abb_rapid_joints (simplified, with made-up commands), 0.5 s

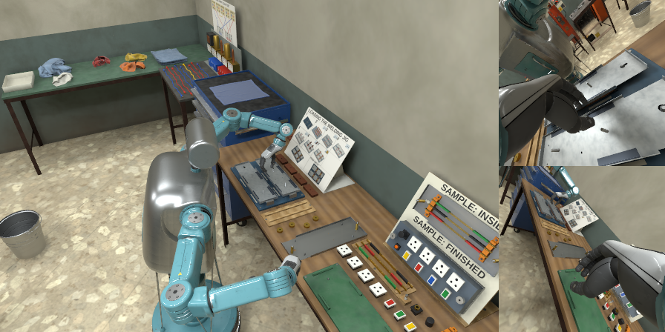R joints 100 106 -74 105 137 -72 -58, 391 -437 192, 15 21 -97, 55 79 26, 22, tips 15 29 124, 22 65 125, 4 65 125. L joints 117 52 -115 77 129 -104 -131, 467 354 77, 0 0 -100, 90 44 0, 31, tips 15 -24 125, 21 -70 126, 4 -70 126. Torso joints 202. Base. Camera 173 -1203 1198, 10 81 -57, 99 -15 -4
T_ROB_R: MoveAbsJ [100.0,105.7,-73.9,104.6,137.2,-72.4,-57.8], v10, fine, tool0;
T_ROB_R: g_MoveTo 21.7;
T_ROB_R: Set_thumb [14.8,28.7,124.0];
T_ROB_R: Set_index [21.6,65.5,125.4];
T_ROB_R: Set_middle [4.1,65.2,125.4];
T_ROB_L: MoveAbsJ [117.1,52.1,-114.6,76.9,129.1,-104.2,-130.9], v10, fine, tool0;
T_ROB_L: g_MoveTo 30.9;
T_ROB_L: Set_thumb [14.8,-24.3,124.5];
T_ROB_L: Set_index [21.2,-70.0,125.5];
T_ROB_L: Set_middle [4.0,-70.3,125.5];
Set_torso [202.3];
Set_base [0.0,0.0,0.0];

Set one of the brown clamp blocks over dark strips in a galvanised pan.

T_ROB_R: MoveAbsJ [100.0,105.7,-74.1,104.5,137.3,-72.4,-57.9], v10, fine, tool0;
T_ROB_R: g_MoveTo 22.1;
T_ROB_R: Set_thumb [14.7,28.7,124.0];
T_ROB_R: Set_index [21.5,65.5,125.4];
T_ROB_R: Set_middle [4.0,65.4,125.4];
T_ROB_L: MoveAbsJ [120.3,54.9,-117.1,78.6,140.0,-72.6,-84.3], v200, fine, tool0;
T_ROB_L: g_MoveTo 48.0;
T_ROB_L: Set_thumb [14.9,-15.5,124.7];
T_ROB_L: Set_index [21.1,-78.5,125.6];
T_ROB_L: Set_middle [4.1,-78.4,125.6];
Set_base [0.0,0.1,0.0];
